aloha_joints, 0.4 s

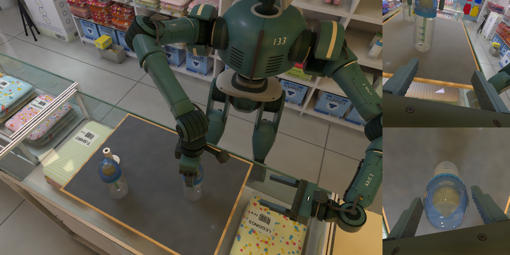R joints 116 18 -124 77 -58 74 132, 537 -109 156, 0 1 -100, 100 7 0, 74. L joints 70 40 -82 63 -24 78 -99, 515 120 118, -23 -94 -25, -97 24 0, 81. Torso joints 410. Base. Camera 898 -12 817, -61 -17 -77, -27 96 0
[1.222, 0.699, -1.431, 1.105, -0.415, 1.365, -1.729, 0.74, 2.029, 0.316, -2.164, 1.336, -1.016, 1.286, 2.311, 0.67, 0.410, 0.000, 0.000, 0.000]

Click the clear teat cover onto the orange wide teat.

[1.222, 0.699, -1.432, 1.105, -0.415, 1.365, -1.729, 0.74, 2.122, 0.344, -2.119, 1.305, -0.969, 1.411, 2.273, 0.67, 0.410, 0.000, 0.000, 0.000]
